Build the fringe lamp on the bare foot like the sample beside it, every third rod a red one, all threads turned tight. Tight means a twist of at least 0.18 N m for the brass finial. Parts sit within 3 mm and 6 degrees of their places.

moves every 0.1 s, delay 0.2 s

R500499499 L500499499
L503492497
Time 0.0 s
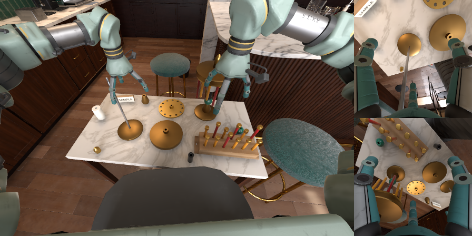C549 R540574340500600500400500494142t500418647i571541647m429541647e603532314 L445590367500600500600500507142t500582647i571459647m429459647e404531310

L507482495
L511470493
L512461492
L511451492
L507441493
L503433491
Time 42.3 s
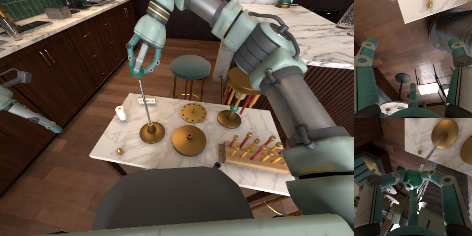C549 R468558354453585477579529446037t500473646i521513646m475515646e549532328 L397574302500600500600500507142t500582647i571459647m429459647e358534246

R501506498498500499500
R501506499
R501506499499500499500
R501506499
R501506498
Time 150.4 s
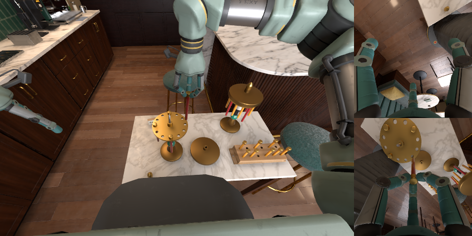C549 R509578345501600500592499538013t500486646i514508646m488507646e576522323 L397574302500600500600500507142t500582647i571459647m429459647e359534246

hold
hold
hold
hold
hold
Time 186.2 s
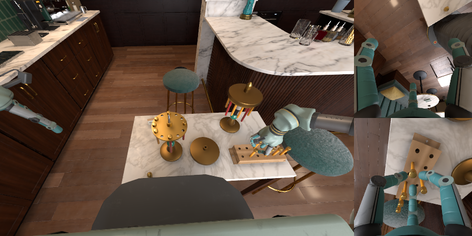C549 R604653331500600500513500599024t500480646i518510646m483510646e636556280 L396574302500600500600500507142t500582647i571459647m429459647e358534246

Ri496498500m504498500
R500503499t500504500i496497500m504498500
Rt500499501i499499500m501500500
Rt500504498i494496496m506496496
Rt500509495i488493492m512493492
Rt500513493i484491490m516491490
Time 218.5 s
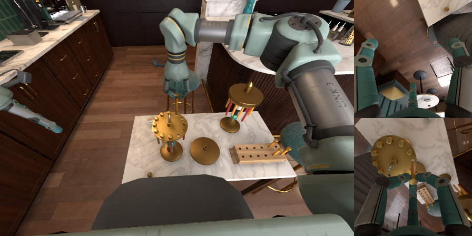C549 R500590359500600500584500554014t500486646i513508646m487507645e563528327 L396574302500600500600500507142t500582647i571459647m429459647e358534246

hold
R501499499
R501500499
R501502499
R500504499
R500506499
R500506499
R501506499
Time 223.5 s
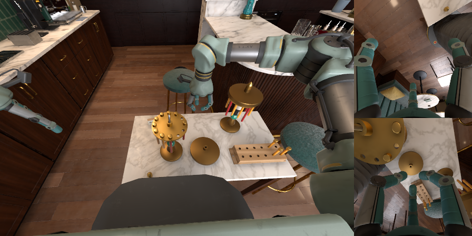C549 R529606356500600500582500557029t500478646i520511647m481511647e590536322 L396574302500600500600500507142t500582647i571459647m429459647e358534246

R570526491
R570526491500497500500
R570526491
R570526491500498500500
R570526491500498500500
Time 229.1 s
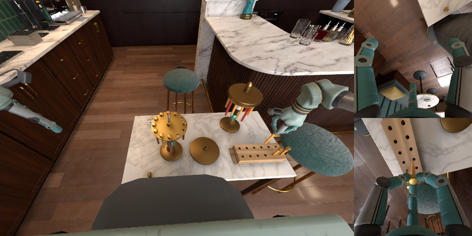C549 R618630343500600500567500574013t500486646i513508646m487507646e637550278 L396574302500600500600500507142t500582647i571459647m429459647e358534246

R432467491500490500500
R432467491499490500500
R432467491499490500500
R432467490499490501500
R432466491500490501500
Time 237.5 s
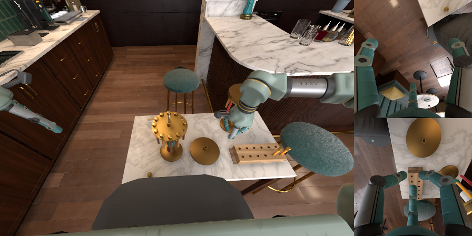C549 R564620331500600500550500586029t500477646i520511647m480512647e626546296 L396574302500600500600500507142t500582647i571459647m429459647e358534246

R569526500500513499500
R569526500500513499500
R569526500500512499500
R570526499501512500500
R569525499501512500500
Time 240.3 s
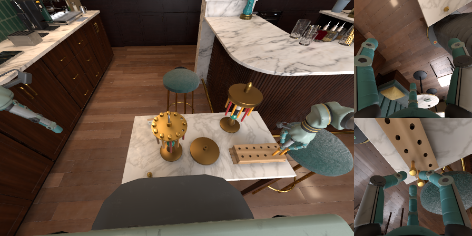C549 R637648333500600500584500554029t500477646i520511647m480512647e640557270 L396574302500600500600500507142t500582647i571459647m429459647e357534246

R500525500t500505500i495498500m504497500
R500518499t500505500i495497500m505497500
R500510499t500505500i495497500m505497500
Rt500505500i495497500m505497500
Rt500503498i495497497m505497497
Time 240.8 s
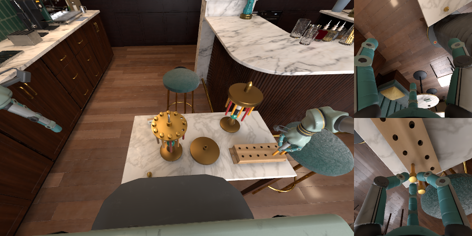C549 R637656333500600500584500554017t500484647i514508647m485508647e639558274 L396573302500600500600500507142t500582647i571459647m429459647e358533246

Rt500507496i489494493m511494493
Rt500512493i483490489m516491489
Rm516491490
hold
R500497498
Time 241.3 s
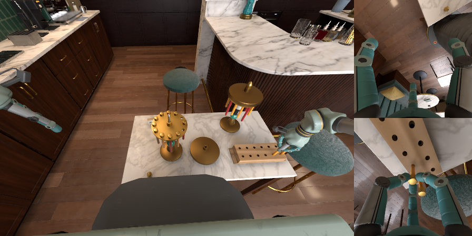C549 R637657333500600500584500554013t500485646i513507646m487507646e639558274 L396573302500600500600500507142t500582647i571459647m429459647e358534246

R500485498
R500470499
R498451500
R496437500
R487430501
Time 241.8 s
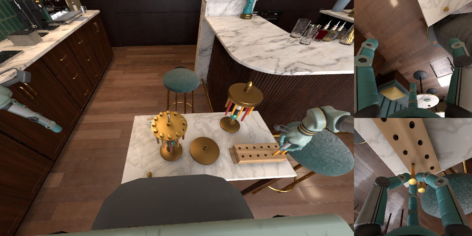C549 R637650333500600500584500554013t500485646i513507646m487507646e640556271 L396573302500600500600500507142t500582647i571459647m429459647e357534246

R478429502
R464436504500499500500
R453444506500498500500
R442455509500497500500
R435462510499497500500e490484527
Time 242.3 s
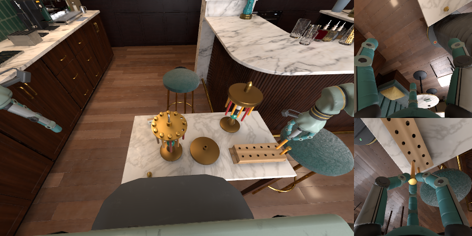C549 R628625334500600501584500555013t500485646i513507646m487507646e642550267 L396573302500600500600500507142t500582647i571459647m429459647e358534246

R431468511499497500500
R430470510499497500500
R430471510500497500500
R430471510
R430471510500497501500
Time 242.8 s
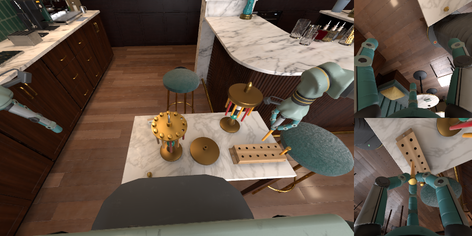C549 R603613339501600500582500558013t500485646i513507646m487507646e637545278 L396574302500600500600500507142t500582647i571459647m429459647e358534246

R429471510
R430472510500497501500
R430472510500497500500
R430472510500497500500
R430471510500497500500
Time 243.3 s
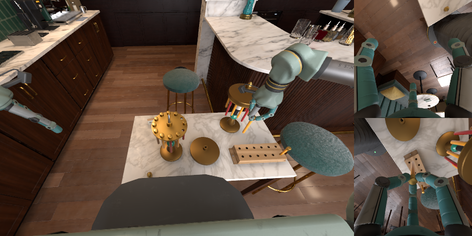C549 R575602343500600500579500561013t500485646i513507646m487507646e627539294 L396574302500600500600500507142t500582647i571459647m429459647e358534246

R430471510
R430471509500497501500
R430471510
R430471510500497500500
R431471510501497500500
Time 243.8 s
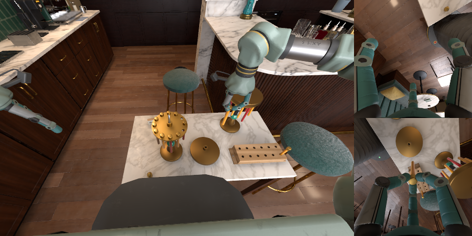C549 R548592347500600500577500564013t500485646i513507646m487507646e609532310 L396574302500600500600500507142t500582647i571459647m429459647e358534246

R431471510t500512494m515491491
R431472510501497501500
R432475509500497501500
R436491508
R443509508500498500500
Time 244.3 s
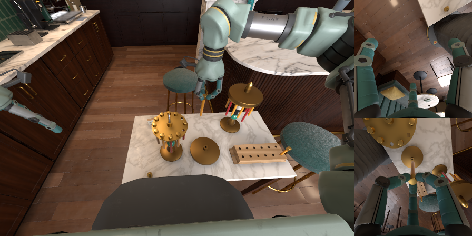C549 R521581351500600500575500566013t500485646i513507646m487507646e585524321 L396574302500600500600500507142t500582647i571459647m429459647e358534246

R461526505
R479532503
R493525500
hold
R501505498
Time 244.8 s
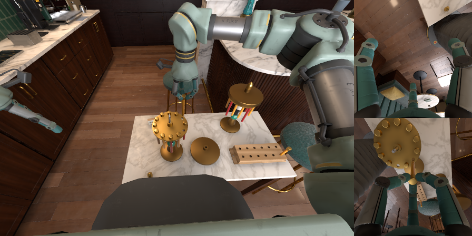C549 R506588353501600500574500568013t500485646i513507646m487507646e571528326 L397574302500600500600500507142t500582647i571459647m429459647e359534246

hold
hold
hold
hold
hold
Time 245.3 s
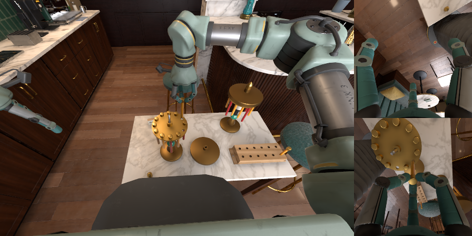C549 R506590353501600500574500568013t500485646i513507646m487507646e571529326 L396574302500600500600500507142t500582647i571459647m429459647e358534246

R503499499
R504499499
hold
Rm514490491
hold
hold
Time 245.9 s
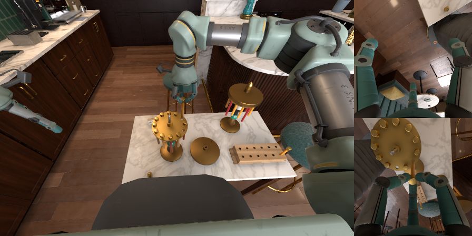C549 R506590354500600500574500568013t500485646i513507646m487507646e571529326 L396574302500600500600500507142t500582647i571459647m429459647e358534246

hold
R501500499
R500502499
R500504499
R500505499
R500505499
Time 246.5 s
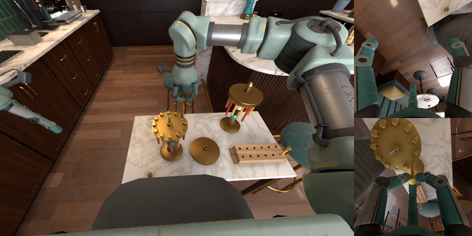C549 R506591354500600500574500568013t500485646i512507646m487507646e571530326 L396574302500600500600500507142t500582647i571459647m429459647e358534246

R501505499
R501505499
R501504499
hold
hold
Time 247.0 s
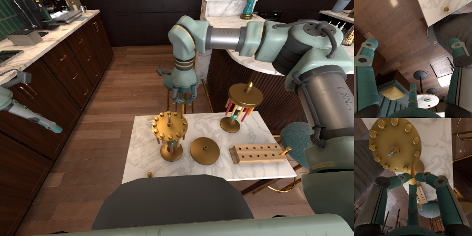C549 R506593354501600500574500568013t500485646i512507646m487507646e571531327 L396574302500600500600500507142t500582647i571459647m429459647e358534246

hold
hold
R502510499
R502522499
R502538499
R502548499
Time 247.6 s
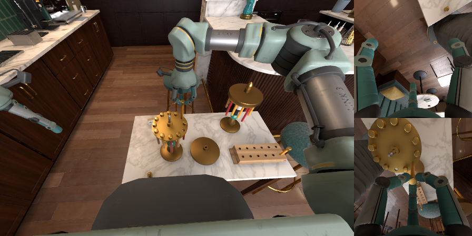C549 R506595354501600500574500568013t500485646i512507646m487507646e571533327 L396574302500600500600500507142t500582647i571459647m429459647e358534246

R502551499
R502547498
R502537498m515491492
R501526498t500509495i488493493m511493494
R501515498t500503499i496497498m504498498
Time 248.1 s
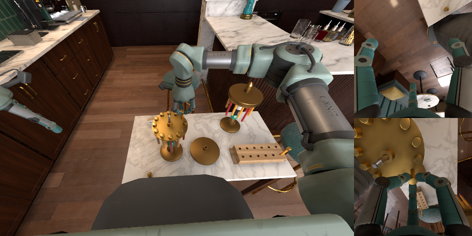C549 R506613354501600500574500568013t500485646i512507646m487507646e571545328 L396574302500600500600500507142t500582647i571459647m429459647e358534246

R501507499t500499500i501500500m499500500
Rt500498500i502501500m498501500
Rt500497500i503502500m498501500
Rt500496500i503502500m497502500
Rt500496500i504503500m497502500
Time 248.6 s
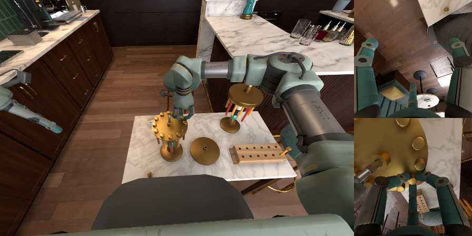C549 R506618354501600500574500568018t500483646i514508647m485508647e571547329 L396574302500600500600500507142t500582647i571459647m429459647e358534246

hold
hold
R501485499m499501500
R503470498i501500500
R511452497
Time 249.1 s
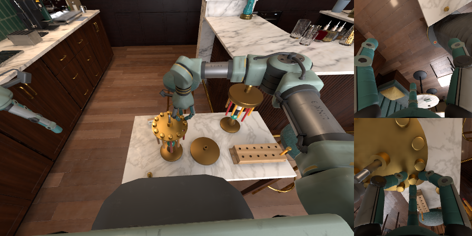C549 R506618354501600500574500568027t500479646i518511647m482510647e571547329 L396574302500600500600500507142t500582647i571459647m429459647e358534246

R522445495t500499500
R540456492
R556475490
R568498488e559502480
R572513489
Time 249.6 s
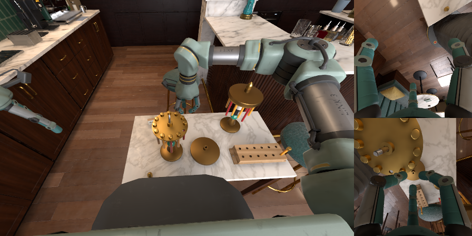C549 R513602353500600500574499568028t500478646i519511647m481511647e581536325 L397574302500600500600500507142t500582647i571459647m429459647e359534246

R572521489
R572525488
R571525488
R571526487
R571525487
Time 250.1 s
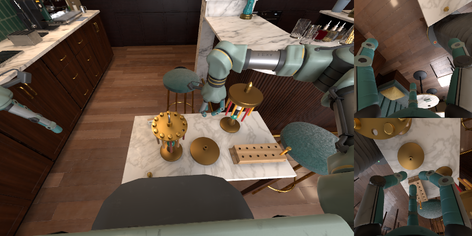C549 R540608349500600500574500568028t500478646i519511647m481511647e604541315 L396574302500600500600500507142t500582647i571459647m429459647e358534246

R572526488
R572525488
R572526488
R572526488
R572526488
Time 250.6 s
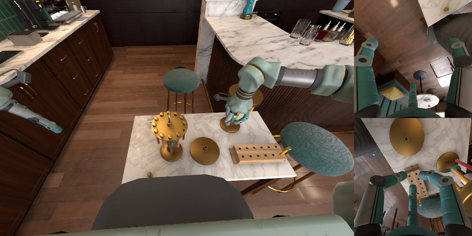C549 R567618345500600500574500568028t500478646i519511647m481511647e623546300 L396574302500600500600500507142t500582647i571459647m429459647e358534246

R572525488500500500500
R571525488
R571526488
R571526488
R571526488
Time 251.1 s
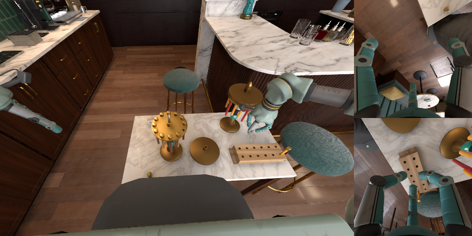C549 R595629341500600500573500568028t500478646i519511647m481511647e634551284 L396574302500600500600500507142t500582647i571459647m429459647e358534246

R571525488
R571525488
R571525488
R571525488
R569524488
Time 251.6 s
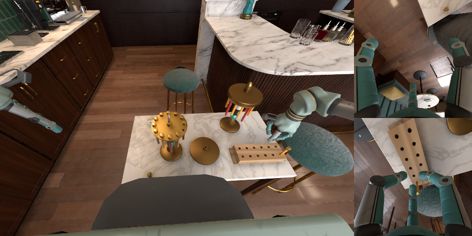C549 R622639338500600500573501568028t500478646i519511647m481511647e639554273 L396574302500600500600500507142t500582647i571459647m429459647e358534246

R560521490
R548516492
R530510495
R516504497
hold
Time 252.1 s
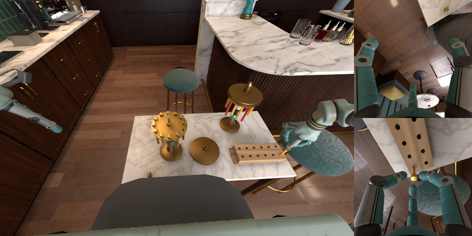C549 R646648334500600500574501568028t500478646i519511647m481511647e640558271 L396574302500600500600500507142t500582647i571459647m429459647e357534246

hold
hold
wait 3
R497498499
hold
hold
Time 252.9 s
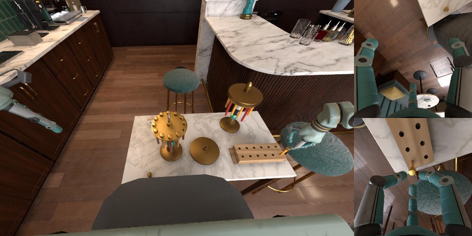C549 R649649334500600500573500568028t500478646i519511647m481511647e640558271 L396574302500600500600500507142t500582647i571459647m429459647e357534246

hold
hold
R499508498
R499516498t500504500i496498500m504498500
R499523498i495497500
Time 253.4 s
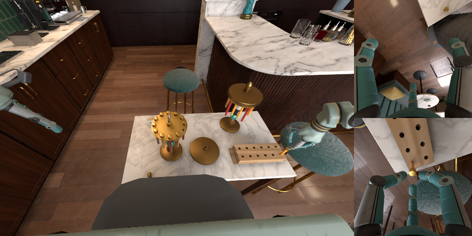C549 R648649334500600500574500568028t500478646i519511647m481511647e640558271 L396574302500600500600500507142t500582647i571459647m429459647e358534246

R500523498t500504500m505498500
R500517498t500504500i495497500m505498500
Rt500504500i495497500m505497500
Rt500504500i498499500m505497500
Rt500504498i494497496m506496496
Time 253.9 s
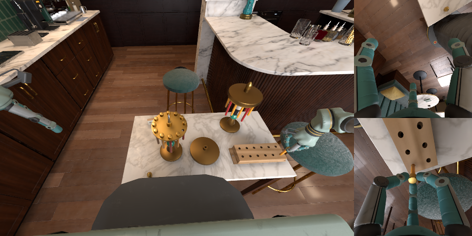C549 R648657333500600500574500568016t500483647i514508647m486508647e638561274 L396574302500600500600500507142t500582647i571459647m429459647e357534246

Rt500508495i488493492m511493492
Rt500512493i483490489m516490489
hold
Ri485491491m515491491
R500497499
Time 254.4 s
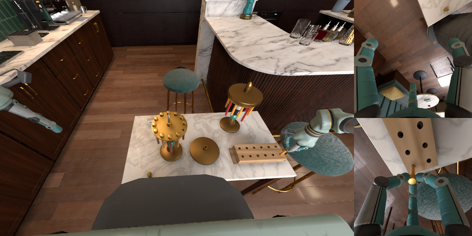C549 R648657333500600500574500568013t500484646i512507646m488507646e638561274 L396574302500600500600500507142t500582647i571459647m429459647e358534246

R500485499
R499470499e504486493
R498451499
R496437499
R488431498
R478430499
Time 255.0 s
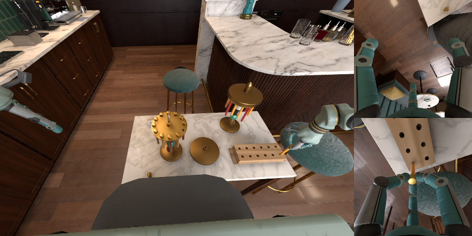C549 R648646333500600500573500568013t500484646i512507646m488507646e640556270 L396574302500600500600500507142t500582647i571459647m429459647e357534246

R466438499500505500500
R456447500500510500500
R445457501500514501500
R437464501500516501500
R432469501500516500500
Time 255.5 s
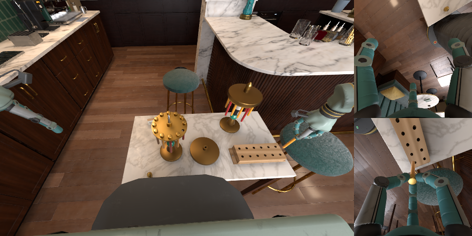C549 R635623334500600501578500562013t500484646i512507646m488507646e642551264 L396574302500600500600500507142t500582647i571459647m429459647e357534246

R430471500500516500500
R429472500499516500500e491489525
R429472500500516501500e488488531
R429472500500515501500e486487534
R429473500500515501500e482487539
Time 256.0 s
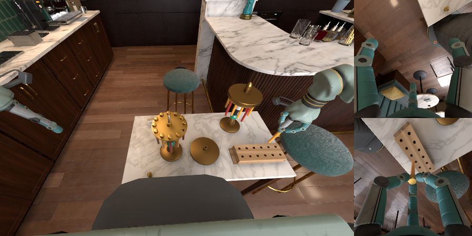C549 R609612334500600500590500544013t500484646i512507646m488507646e640548271 L396574302500600500600500507142t500582647i571459647m429459647e358534246

R429472500500515500500
R429472500500515500500
R429473500500516500500
R429473500499516501500
R429473501500516501500
